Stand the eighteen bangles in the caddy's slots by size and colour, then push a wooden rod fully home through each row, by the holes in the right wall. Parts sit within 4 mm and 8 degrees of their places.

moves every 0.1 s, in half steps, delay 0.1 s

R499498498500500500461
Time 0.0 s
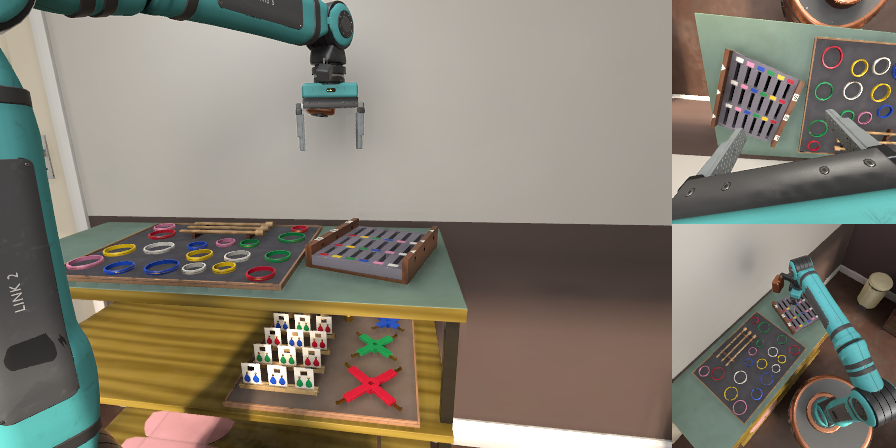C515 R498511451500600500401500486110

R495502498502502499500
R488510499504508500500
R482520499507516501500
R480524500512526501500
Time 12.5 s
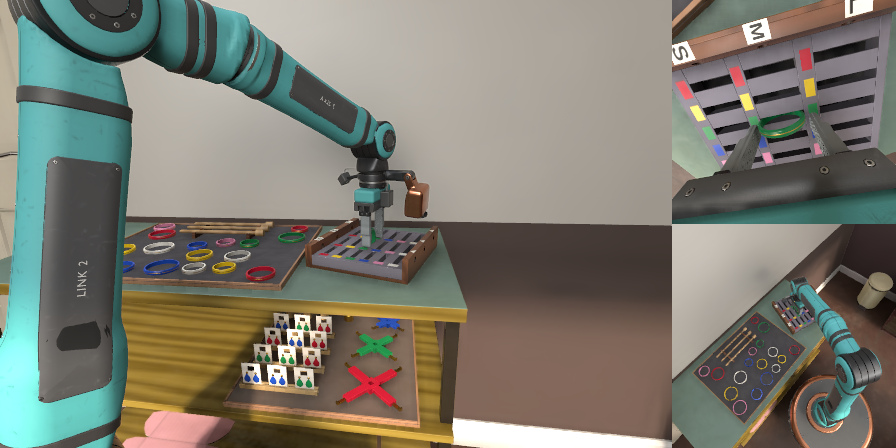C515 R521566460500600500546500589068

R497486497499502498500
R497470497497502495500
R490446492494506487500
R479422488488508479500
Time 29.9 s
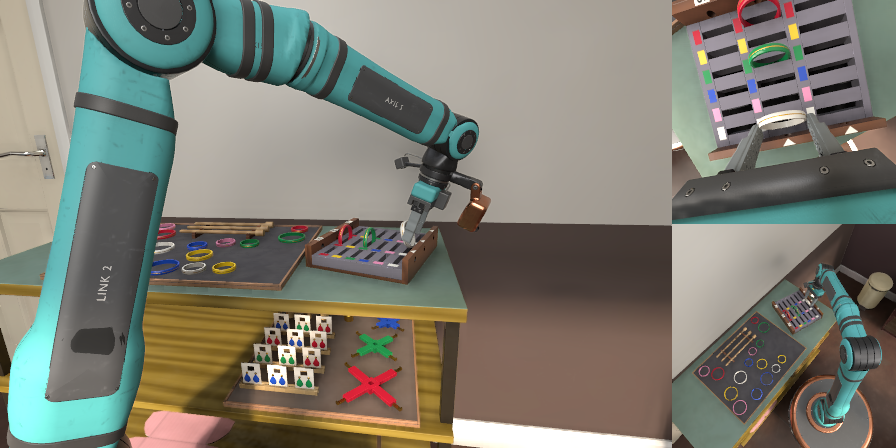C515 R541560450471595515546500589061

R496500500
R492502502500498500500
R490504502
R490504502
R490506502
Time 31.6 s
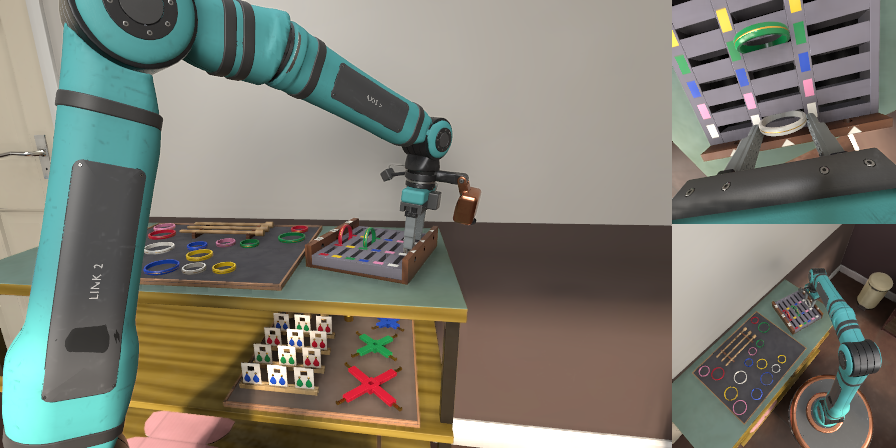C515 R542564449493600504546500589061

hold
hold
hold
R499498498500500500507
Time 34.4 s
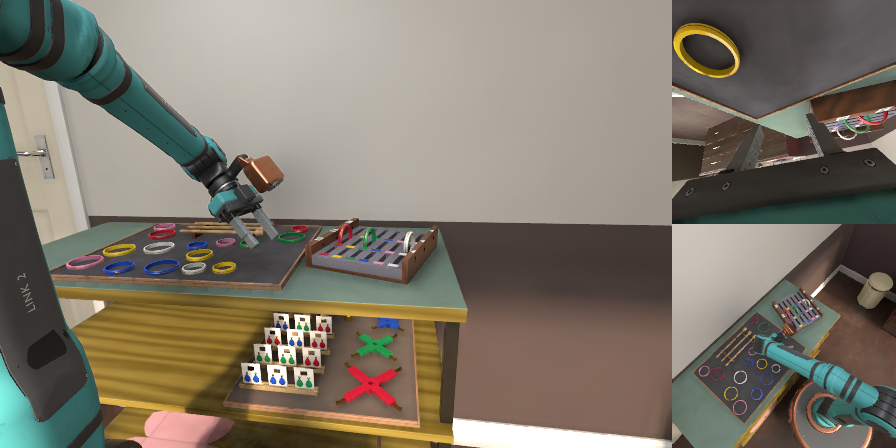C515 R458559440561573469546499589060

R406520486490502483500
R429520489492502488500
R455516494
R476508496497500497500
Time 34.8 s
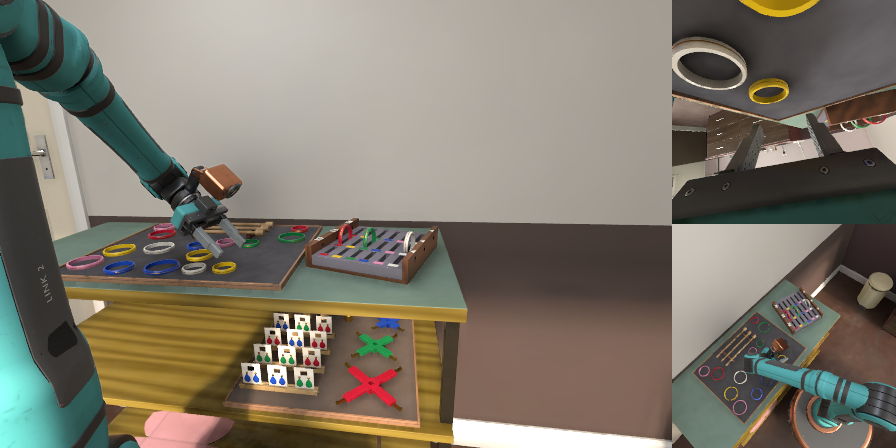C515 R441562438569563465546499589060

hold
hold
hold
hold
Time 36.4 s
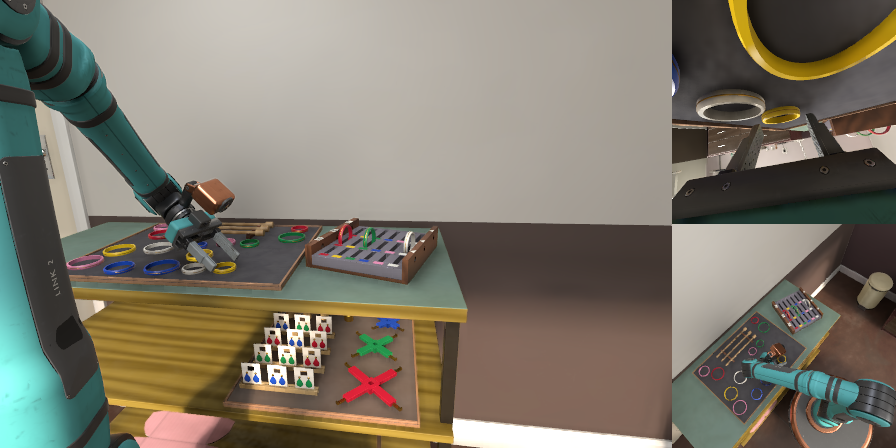C515 R439570438570561464546500589060

hold
R501500497
R501500497500500500488
hold
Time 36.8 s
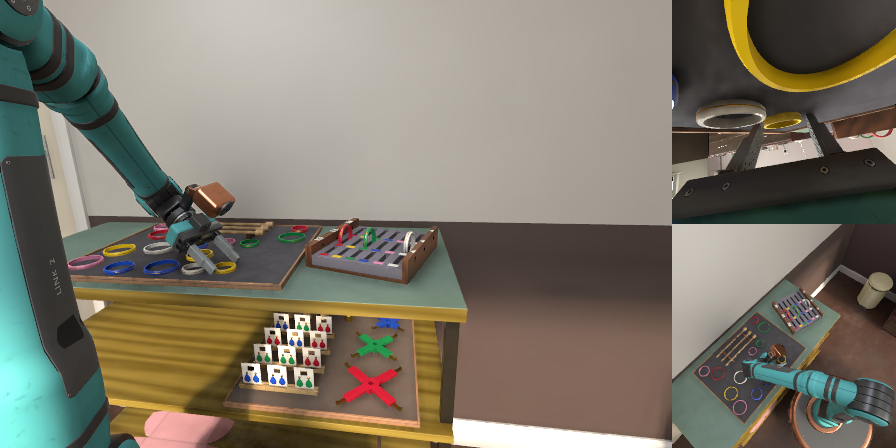C515 R439571438570561463546500589060

R499498498
hold
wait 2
R506484499502500504500
R515470500503500507500
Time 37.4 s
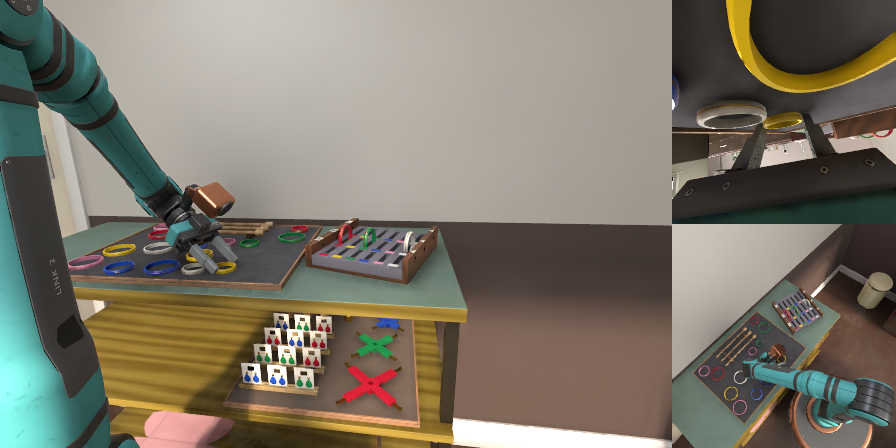C515 R438571438570561463546500589050

R532458503509500516500
R551454505514500525500
R570456508518500534500
R584458510521500541500
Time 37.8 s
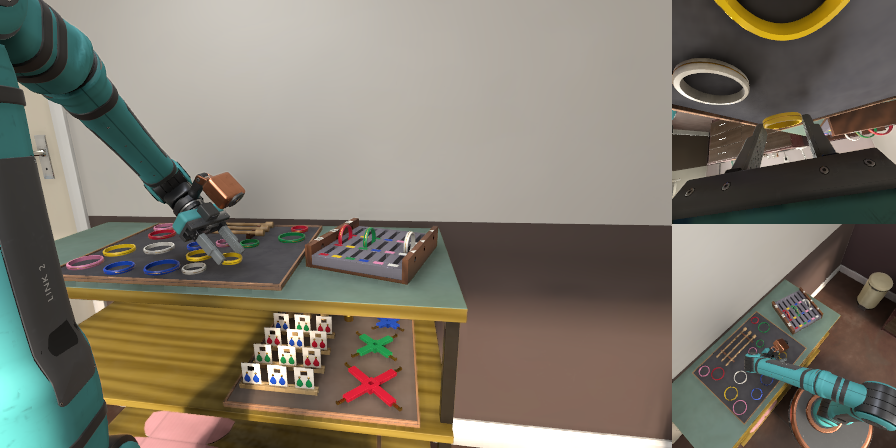C515 R444565439564569466547500589050

R592462513522500543500
R594466514525498544500
R597470515525498544500
R599472514525500544500
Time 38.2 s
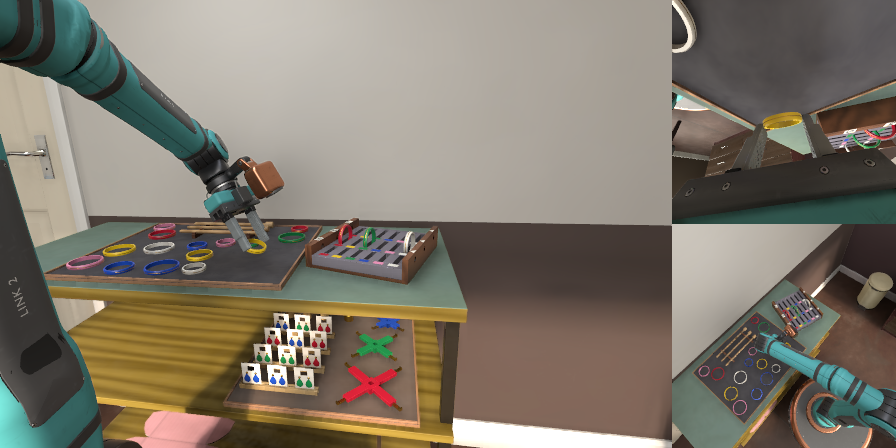C515 R458560441545586475546501589050

R599474514525500544500
R599476514525500544500
R599476514525500544500
R599476514524500542500
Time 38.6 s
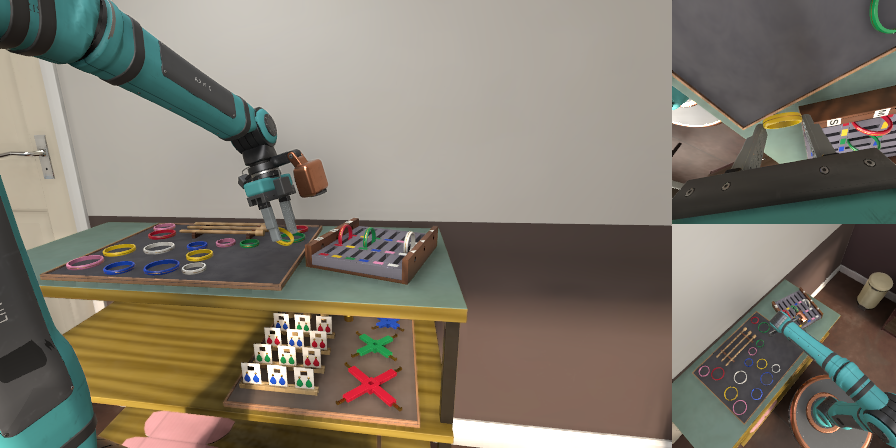C515 R473556443522597488546501589050

R599480514524500542500
R599484514524500542500
R599496514523500545500
R596504513522500543500
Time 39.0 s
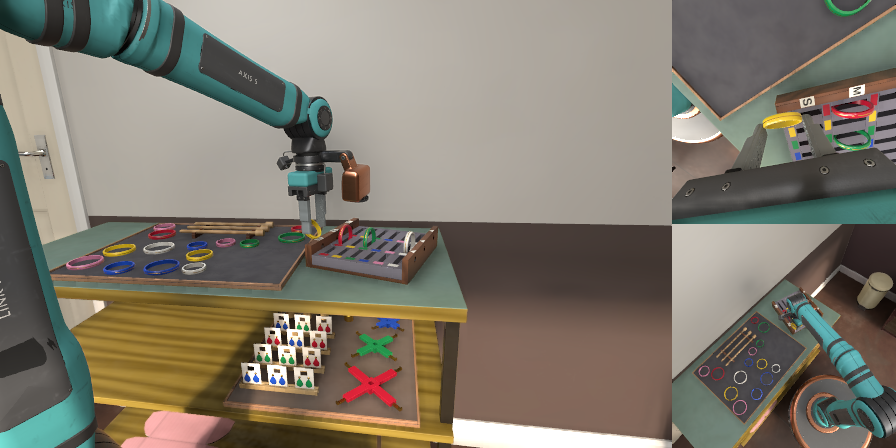C515 R489553445499600500546500589050

R585520512521500541500
R566534509519500536500
R542540505514500526500
R523540503510500517500
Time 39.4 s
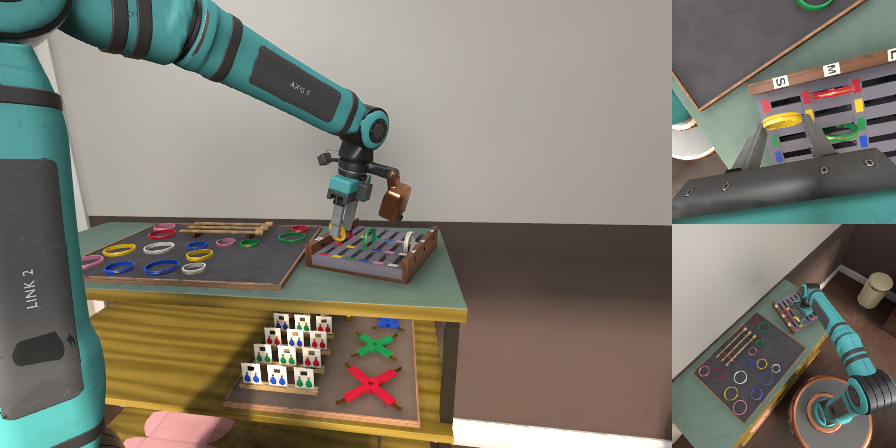C515 R502557447476596512546501589050

R509526500
hold
hold
hold
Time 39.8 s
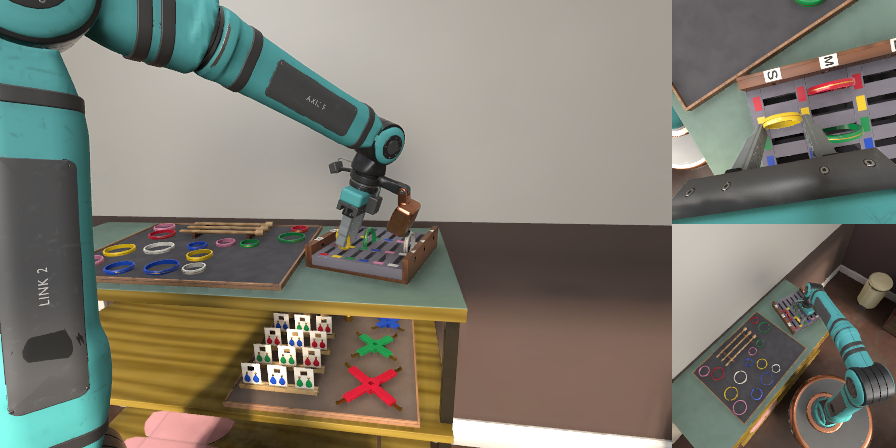C515 R504562448471595515546500589050

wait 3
R498498496
hold
hold
R497498497
R493500499
R491502500
R490504502
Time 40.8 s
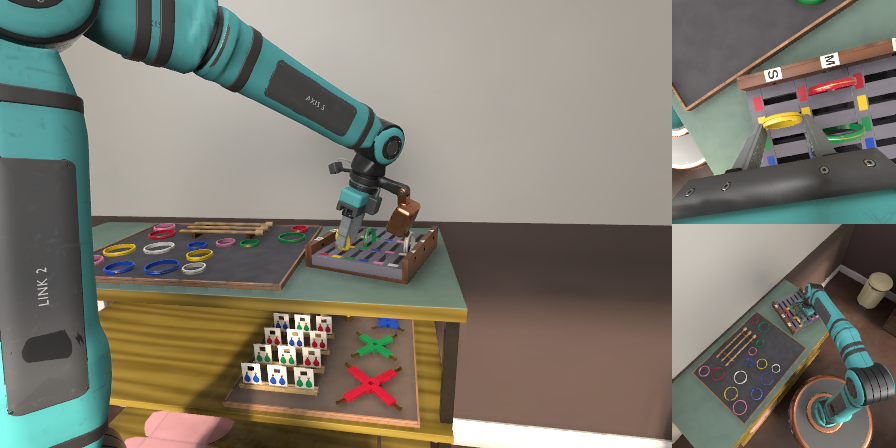C515 R504562448471595515546500589050

R490504502
R490504502
R492504502
R496506500
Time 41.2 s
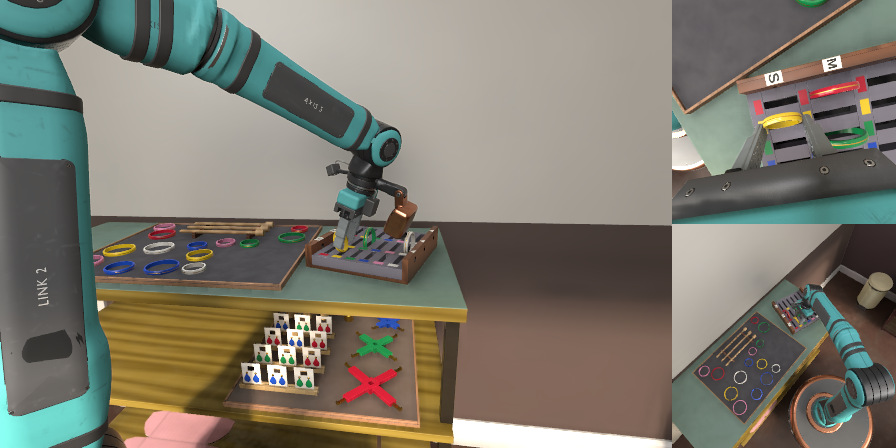C515 R503563448471595515546500589050

R501504497498500496500
R506504495495500489500
R510500493491500480500
R514500491487500473500
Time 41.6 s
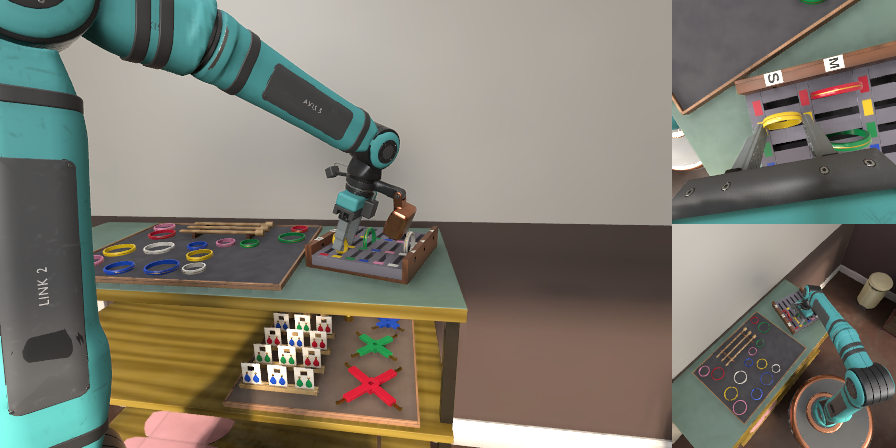C515 R503564448473595514546500589050

R512502492486500469500
R508506494487500471500
R503510497488500475500
R501512497490500478500
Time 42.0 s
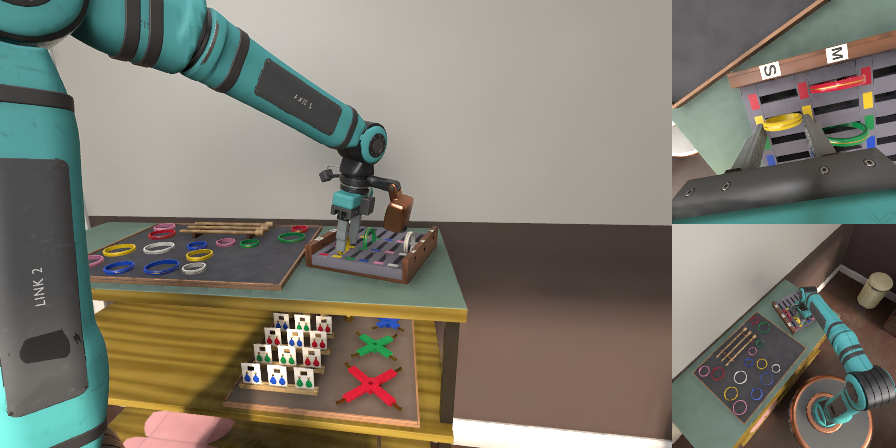C515 R504565447487599507546500589050

R501512497491500480500
R499508498492500484500
R498504496
hold
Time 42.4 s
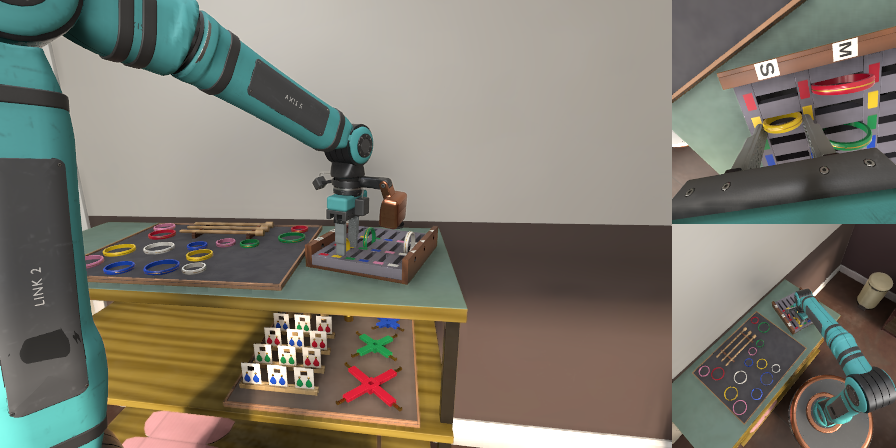C515 R505567447498600501546500589050

R499498498
hold
hold
R499498498500500500507
hold
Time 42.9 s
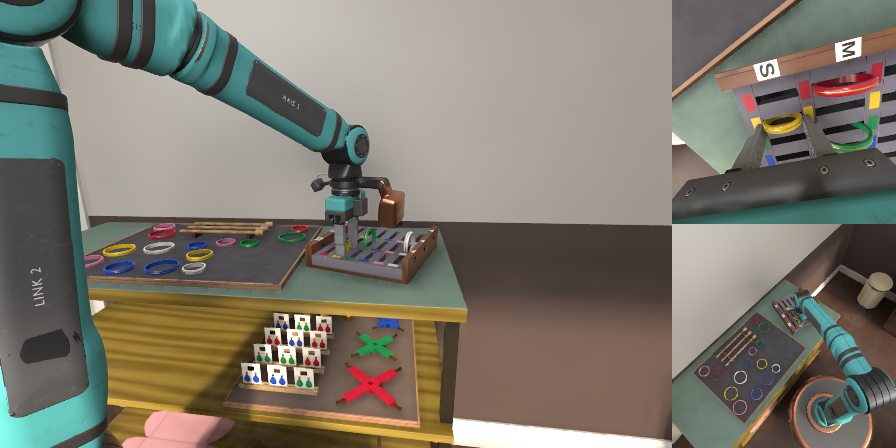C515 R505567447500600500546500589050

hold
hold
R497494499
R497480499498496496500
R495464503496492491500
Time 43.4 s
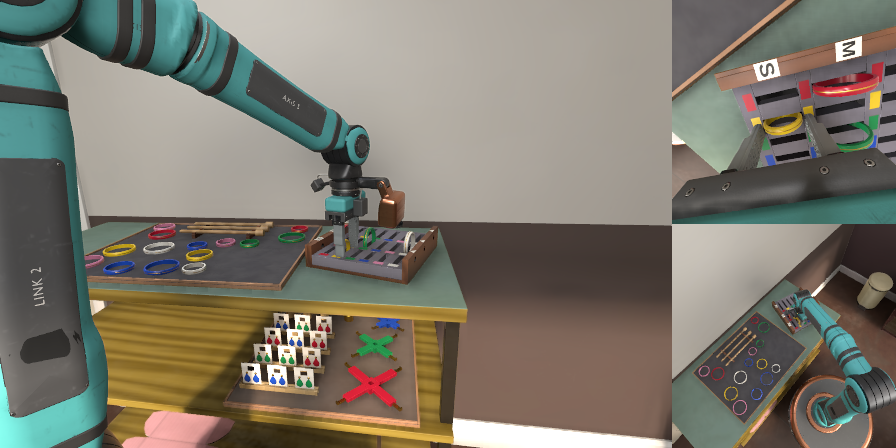C515 R505567447500600500546500589057

R488450512492486484500
R479444525489480476500
R464448541488474470500
R453458557488470464500
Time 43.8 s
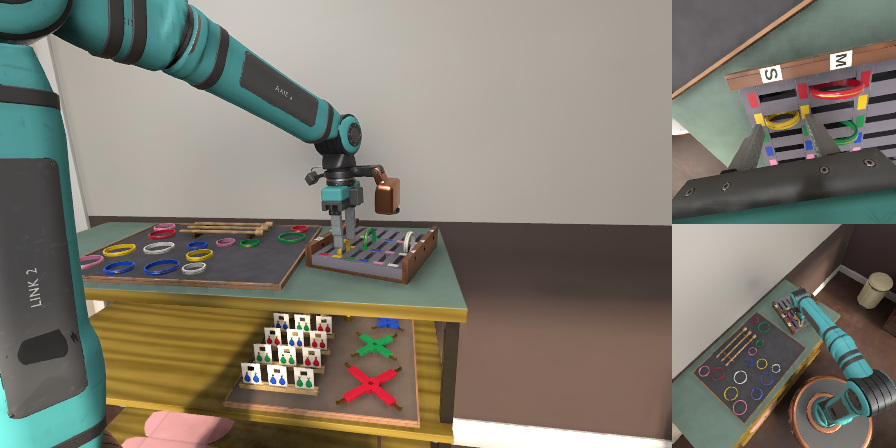C515 R503561449507600497541500591057

R444470565489468461500
R440484571491466460500
R439494572492466459500
R439502572495468460526
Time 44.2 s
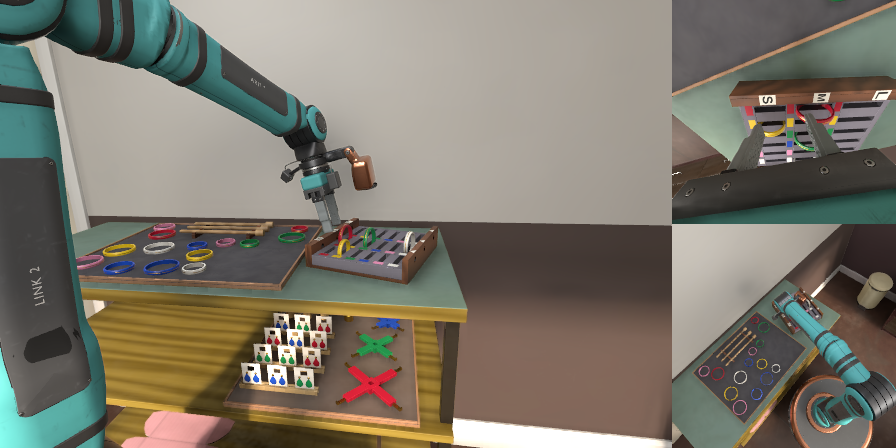C515 R496556459527596493525500597057

R439508572497468460500
R439510572498468461500
R438514570499466461500
R438514570501466460500
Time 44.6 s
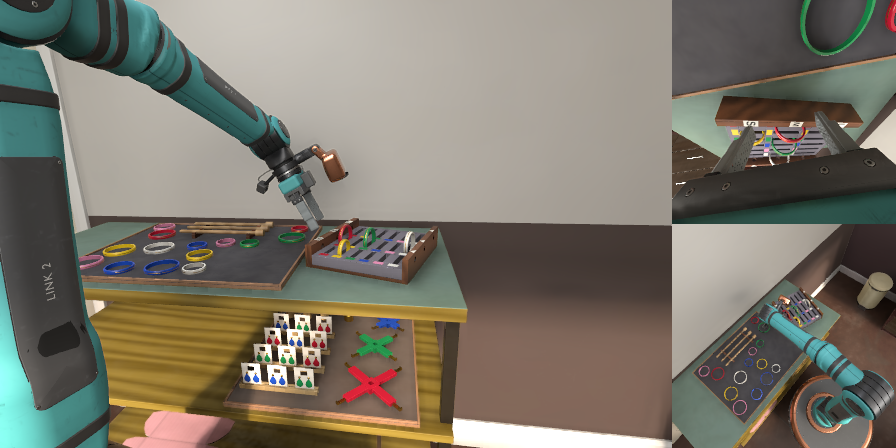C515 R487557470549587496507500600083

R438516570503466459500
R440516570506468460500
R444516565507470464500
R451516556508474470500
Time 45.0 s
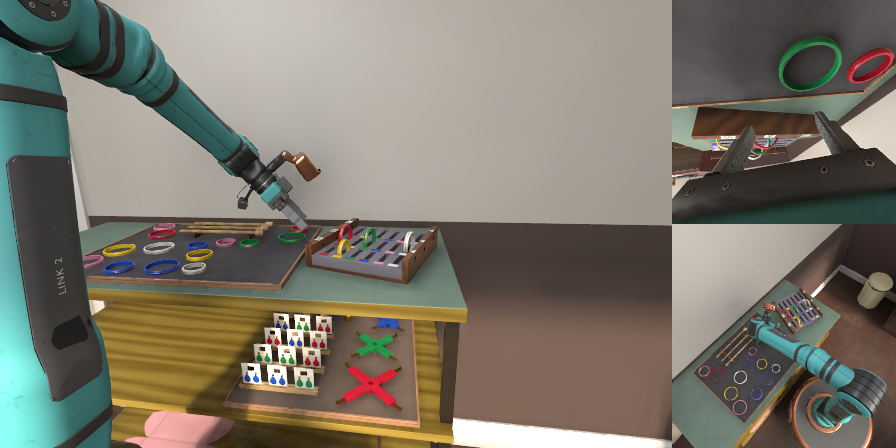C515 R477560482567574507489501599083

R460516543505480478500
R470514531504486485500
hold
hold
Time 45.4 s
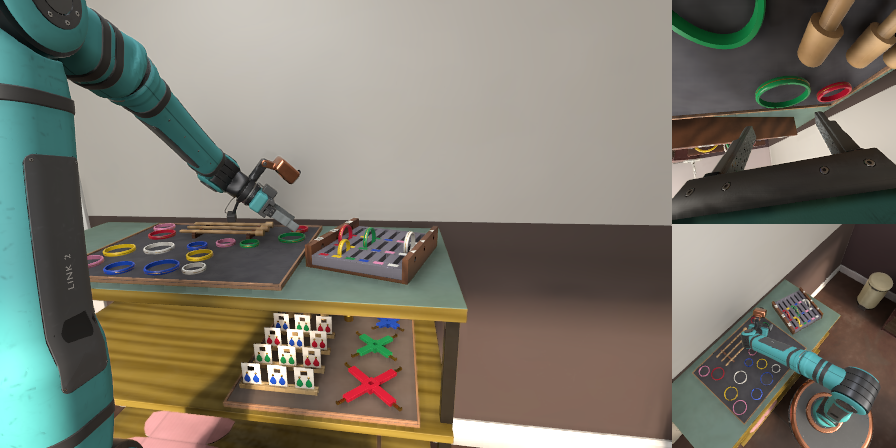C515 R470563490575563518477500597083

R498500501502498499500
hold
hold
R499500498
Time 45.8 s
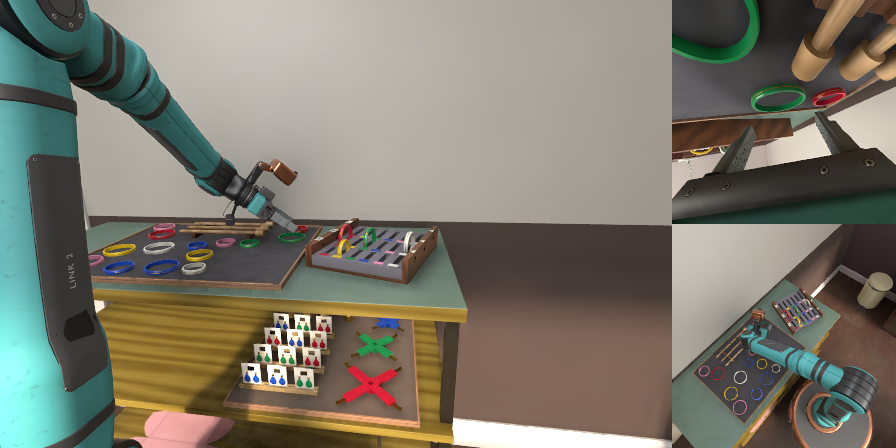C515 R470563491576562520475500597083

R499516498
R499532498
R499540498
R499536498
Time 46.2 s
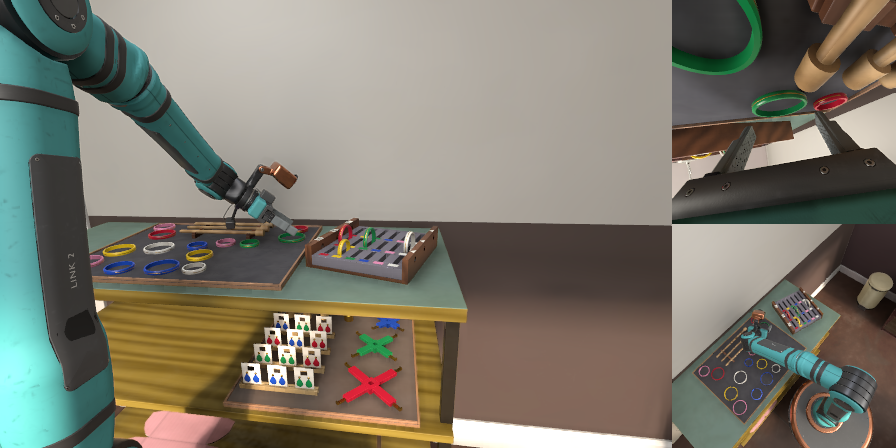C515 R470567491576562520475500597083

R499522498
R499512498
hold
hold
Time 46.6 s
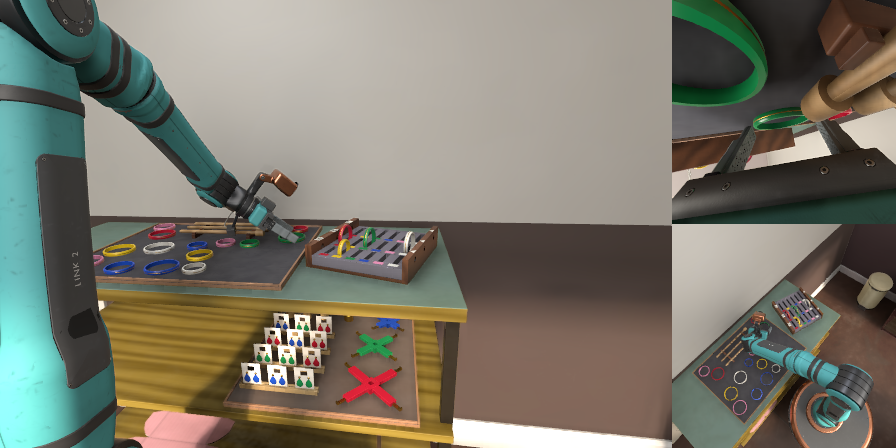C515 R470571491576562520475500597083

hold
R499498498500500500488
hold
hold
hold
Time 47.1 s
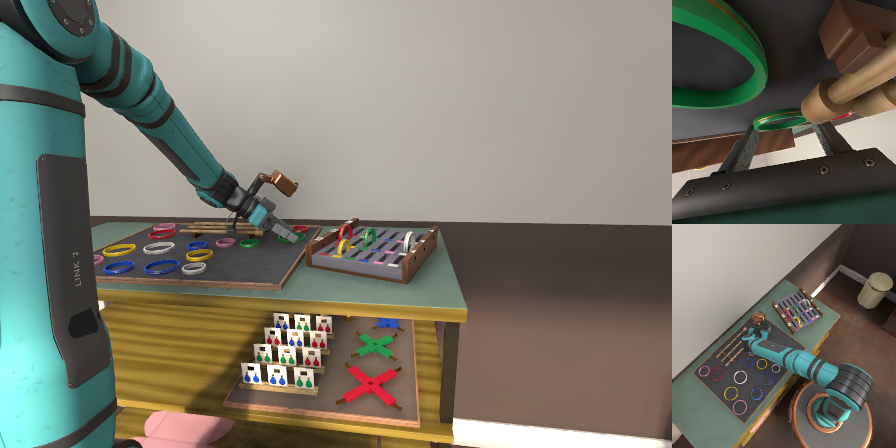C515 R470571491576562520475500597073

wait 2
R501484497499502503500
R505468497498504505500
R514450496496510515500
R523442494494516525500
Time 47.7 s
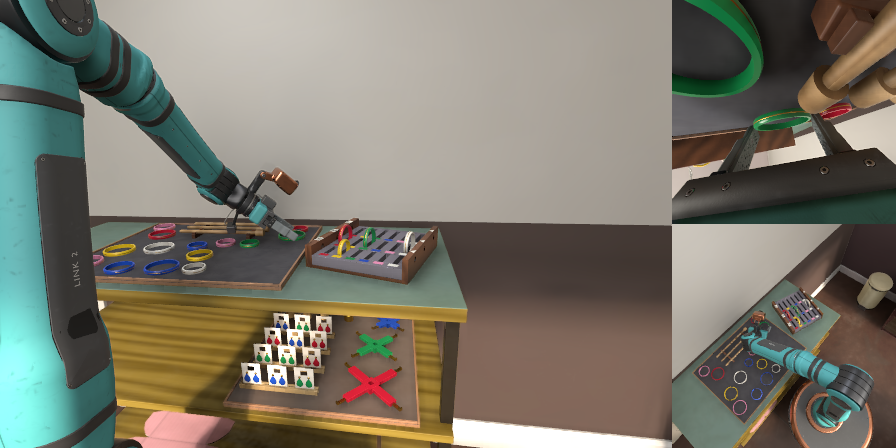C515 R470569491575563519476500597073

R540440491494520534500
R554444488494524540500
R566450485495526542500
R573458486496526544500
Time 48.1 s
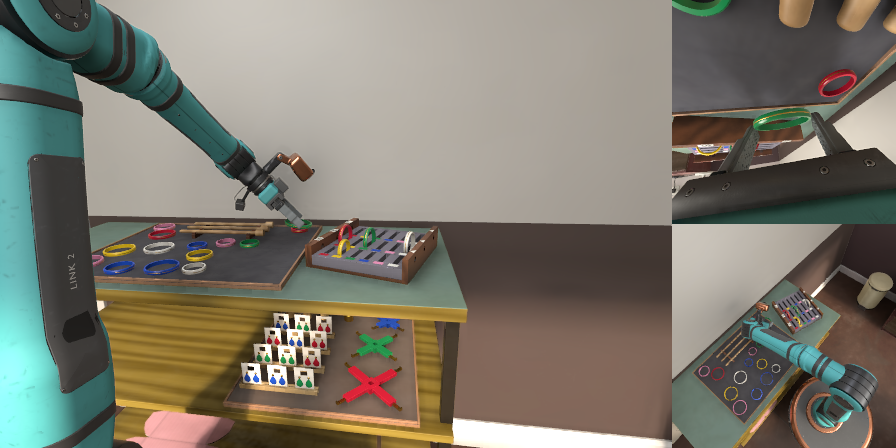C515 R476560490564576509487500599073

R577466485497526546500
R579472486499526545500
R583476484500526544500
R583482484500528544500
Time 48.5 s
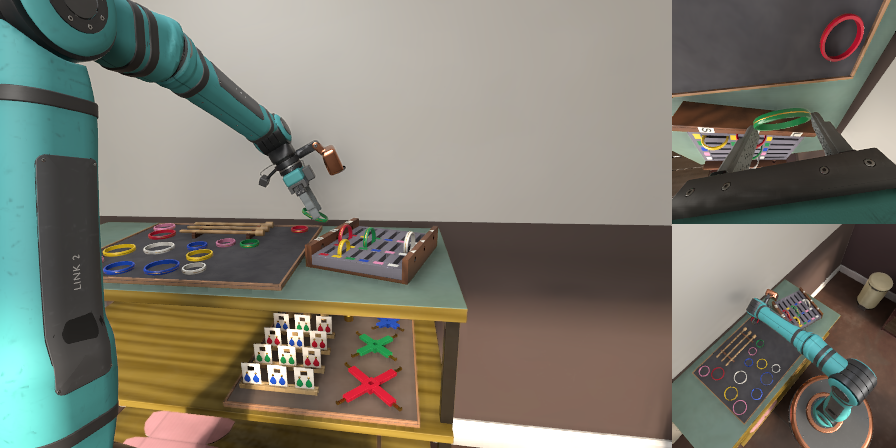C515 R488555488544590500501500600073

R585484483503526545500
R582486482505526544500
R584488481507526543500
R582490482508528542500
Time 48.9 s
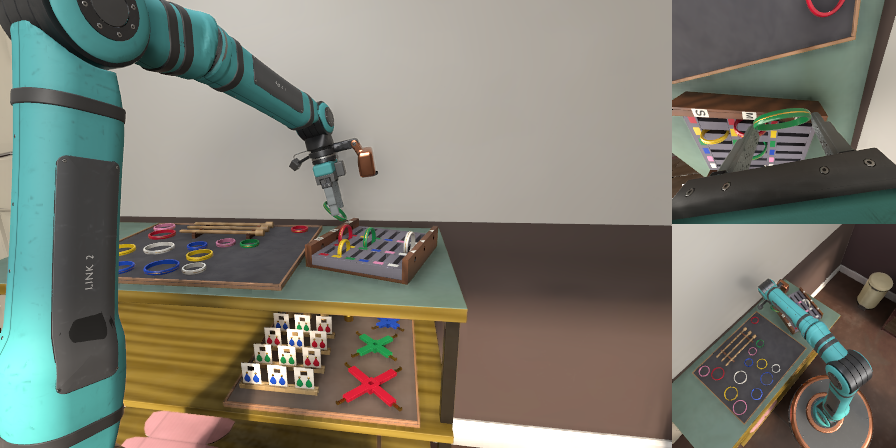C515 R502553485520598497516500599073

R583492484509528544500
R583496484511526543500
R583500484514526544500
R582506482515526542500
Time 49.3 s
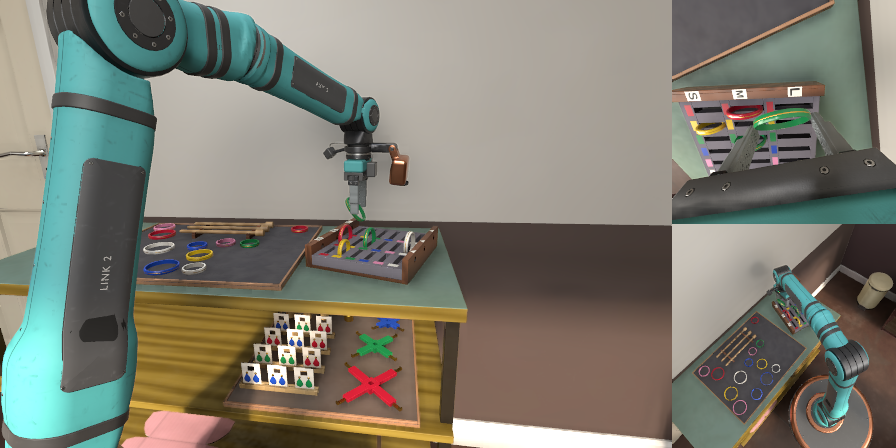C515 R515552483496600501530500595073

R572514484516524539500
R560520488515522533500
R542528492511516524500
R525528493508512516500
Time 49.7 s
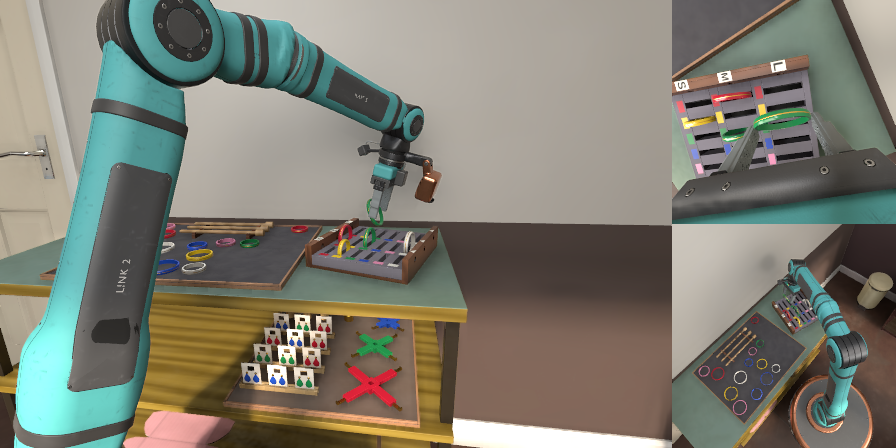C515 R527555481476596511543500590073

R513522494
hold
hold
R499498498
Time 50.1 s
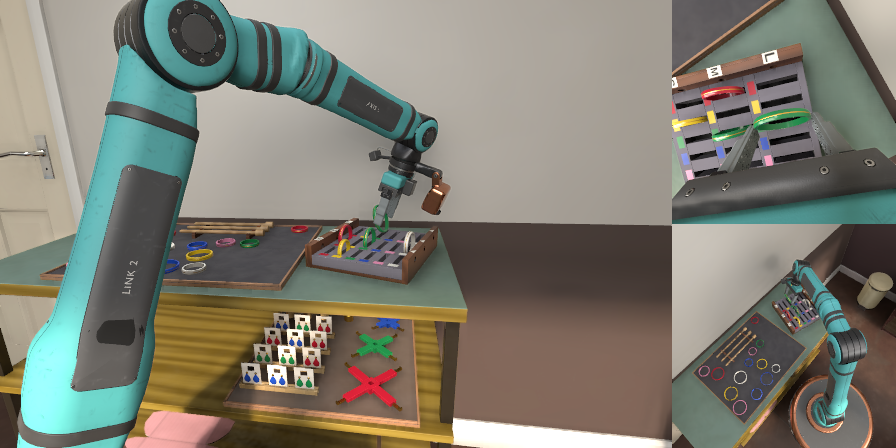C515 R529559480471595515546500589073

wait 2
R497498499
R494500501
R492502502
R490504502
R490504502
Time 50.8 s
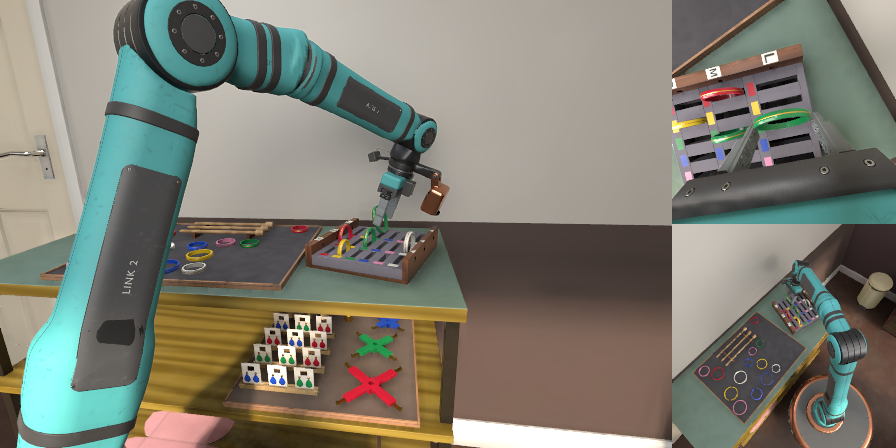C515 R529559480471595515546500589073

R490506502
R492504502
R496506500
R501504497500500496500
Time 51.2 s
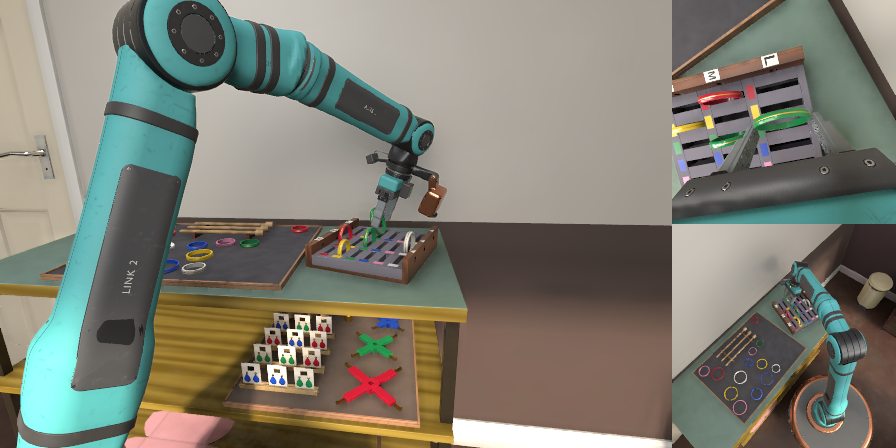C515 R527561481471595515546500589073

R508502494496500491500
R514500491493500485500
R517498490490500478500
R517500490487500471500
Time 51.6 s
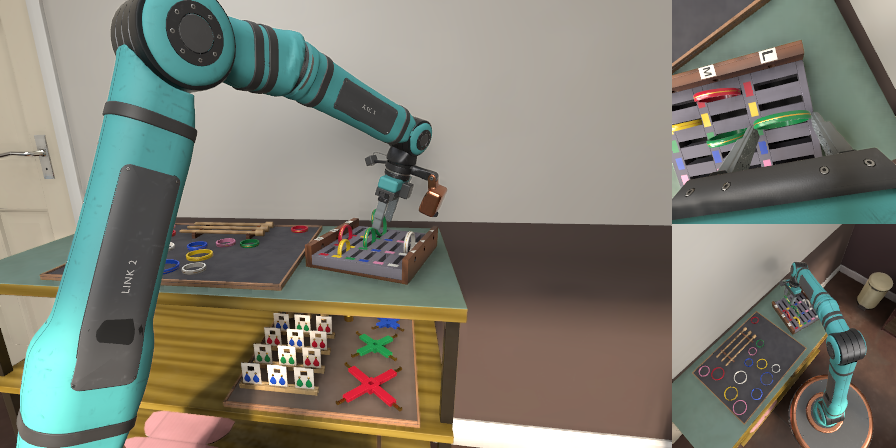C515 R529561480476596513546500589073

R512502492486500469500
R506508495487500471500
R503512497488500475500
R501512497490500478500
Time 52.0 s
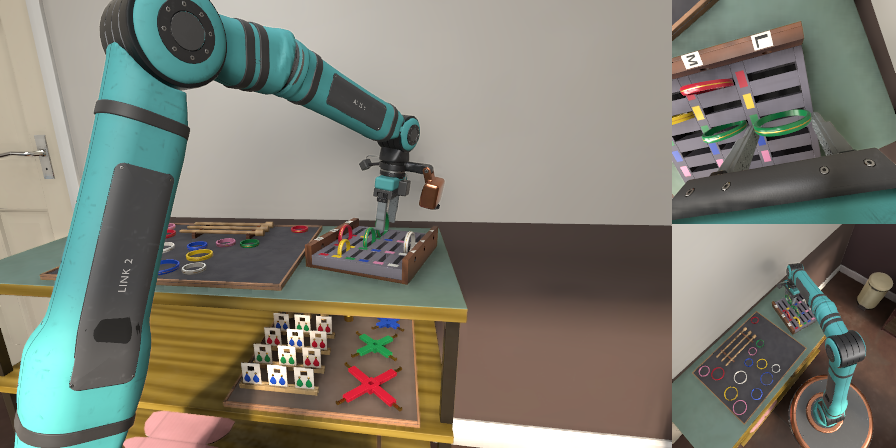C515 R531562480491599505546500589073

R498510496492500482500
hold
hold
hold
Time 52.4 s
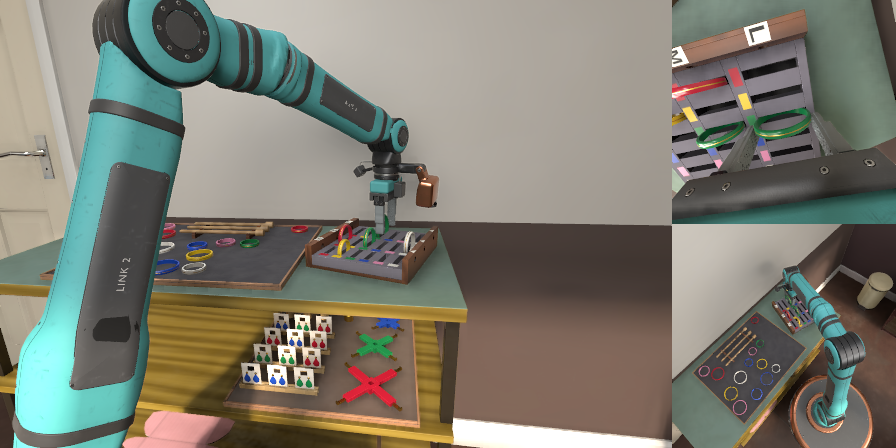C515 R531564479500600501546499589073

hold
R499496498500500500507
hold
hold
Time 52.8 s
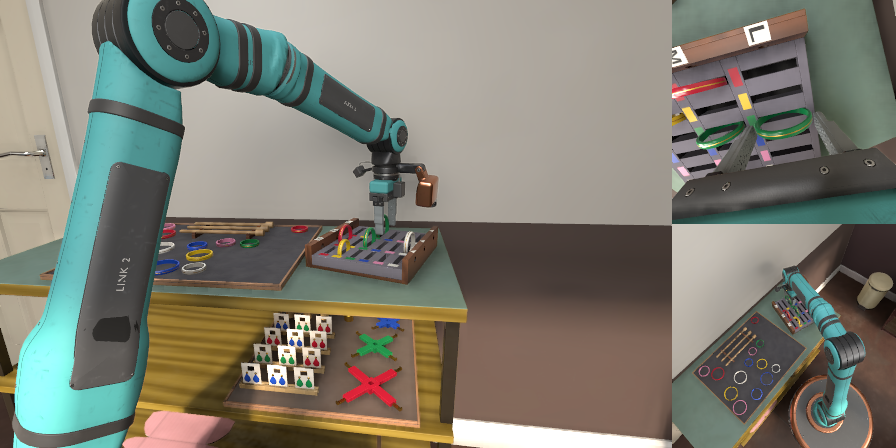C515 R531564479500600501546499589079

hold
R498490496499500498500
R497472497498500496500
R490448493497498493500
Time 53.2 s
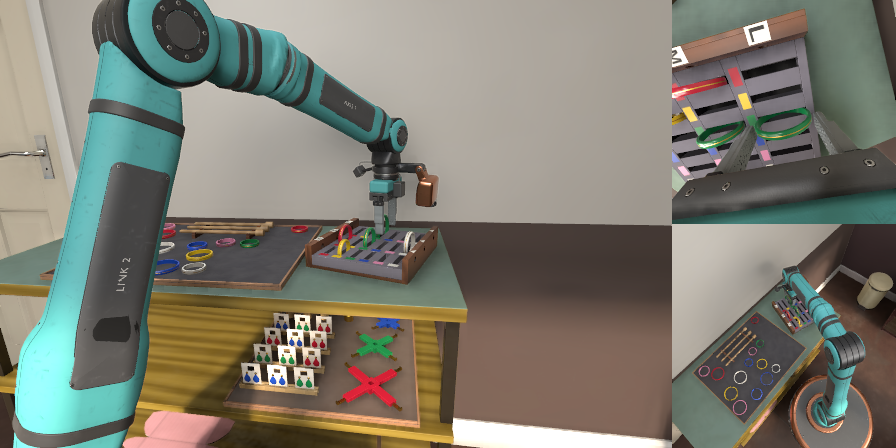C515 R531564479500600500546500589079

R478420490494498487500
R456408481492498482480
R427410470487498477500
R400430460486496475500
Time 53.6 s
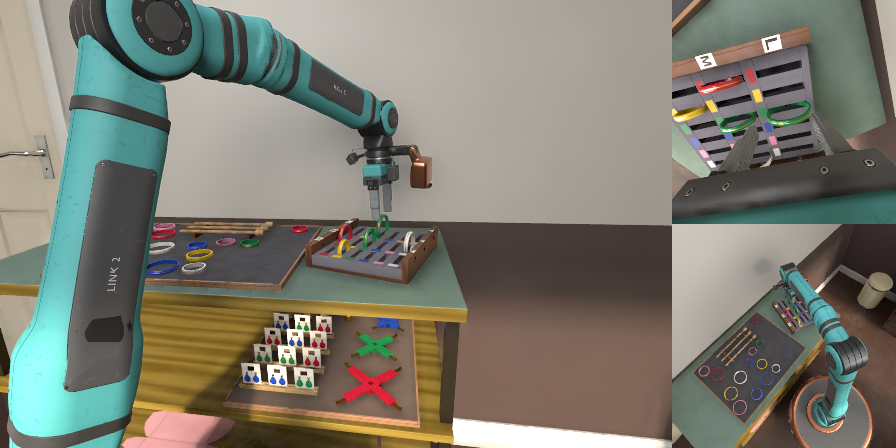C515 R527553478507600497545500589062

R381458451486496474500
R370484447487496473500
R367504445487496473500
R365514445487496473500
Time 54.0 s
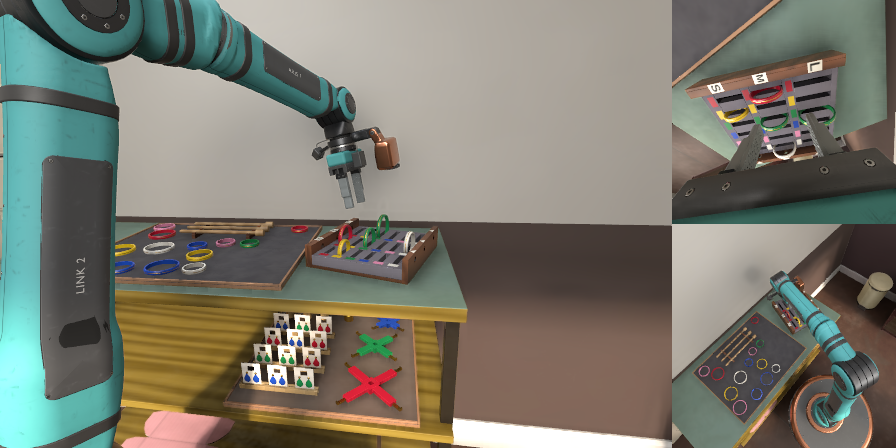C515 R509546471522597490544500590059

R367520445487496473500
R365522445488496475500
R367522445488498475500
R367522445488498475500
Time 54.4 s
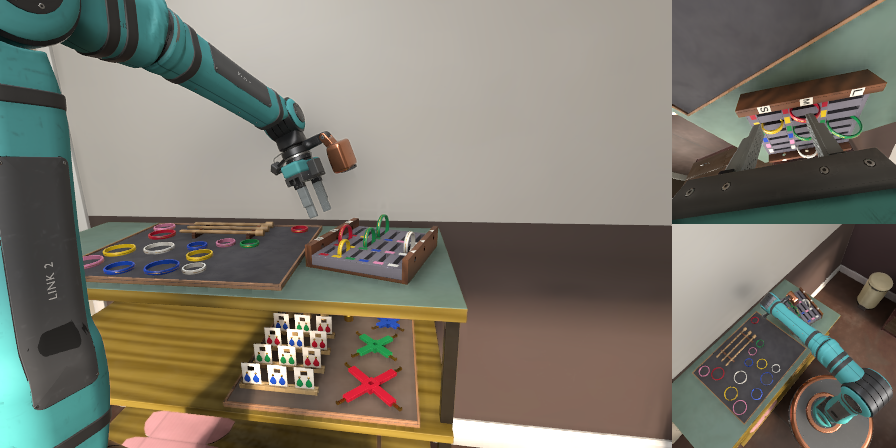C515 R487550463536592484541500591059

R366522447488498475500
R366522447488496475500
R366522447488496475500
R367522445488496475500
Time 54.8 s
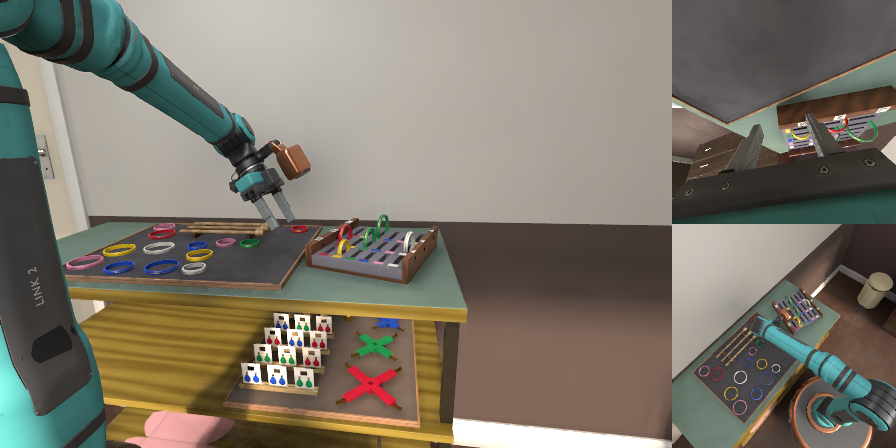C515 R466553455550584479540499592059

R367522445488498475500
R365522445488498475500
R366524447488498475500
R371526449488496475500
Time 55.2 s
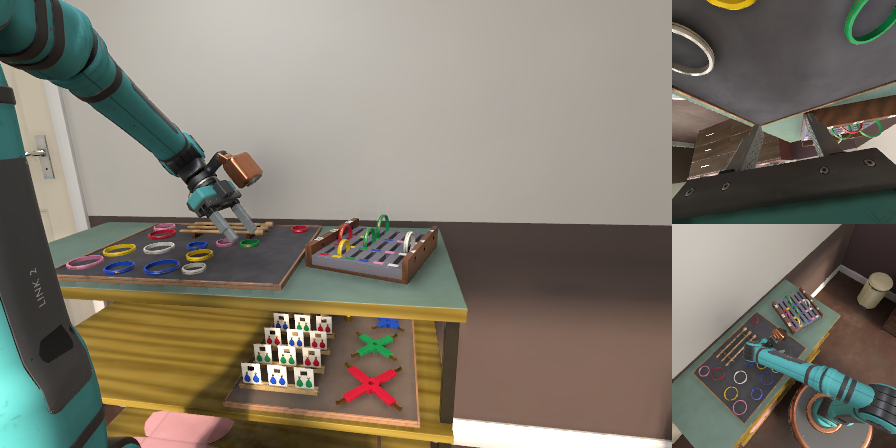C515 R445557447562574475538499592059

R382526453489498476500
R402524459491498480500
R425522471493500485500
R451518479
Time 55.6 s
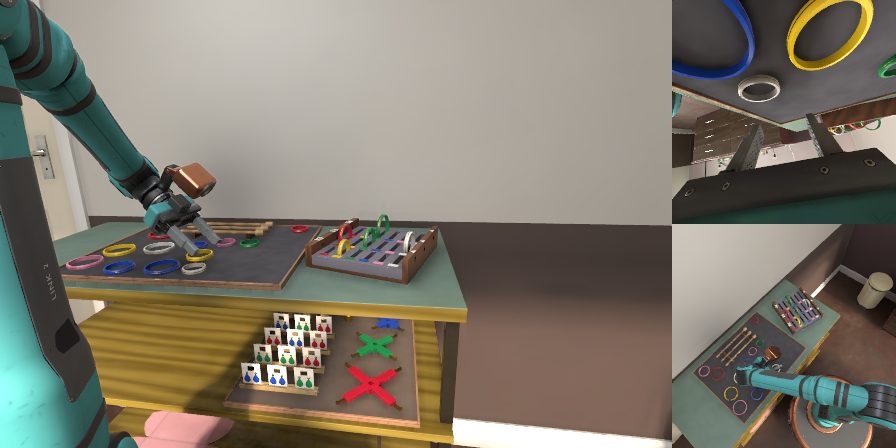C515 R427561440572564473536499593059

R473512488497500497500
hold
hold
hold
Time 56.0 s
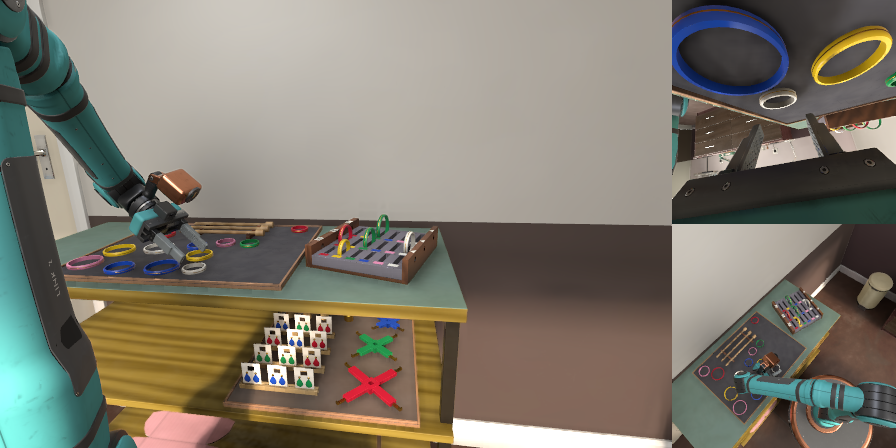C515 R422563438574561472536500593059

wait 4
R502500499
hold
hold
R502516499
R502532499
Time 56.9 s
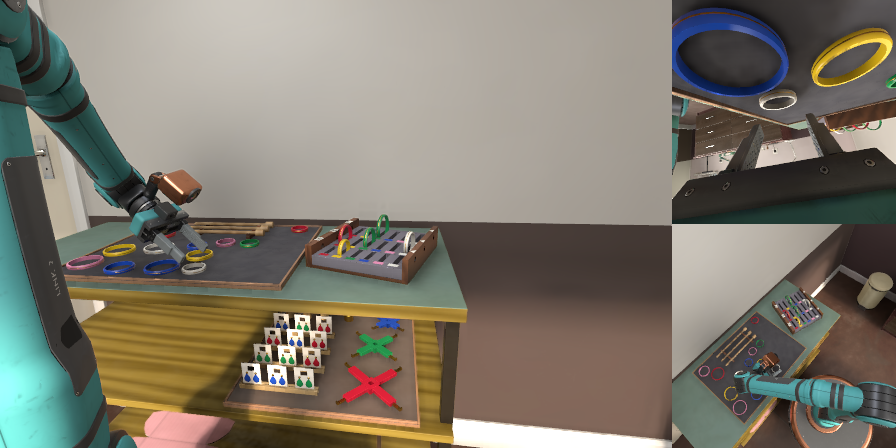C515 R422564438574561471536500593059

R500542500
R499538498
R499524498
R501512497
